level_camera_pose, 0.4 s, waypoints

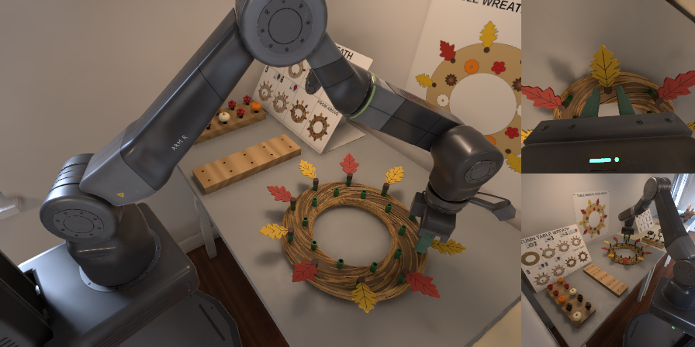R 317 553 388, 0 100 1, -44 1 -90, 28. Base. Camera 618, -2 67 74, 100 3 0
R579638347500600501456501410028 B500500500

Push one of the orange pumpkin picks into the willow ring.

R575625351500600501459501409049
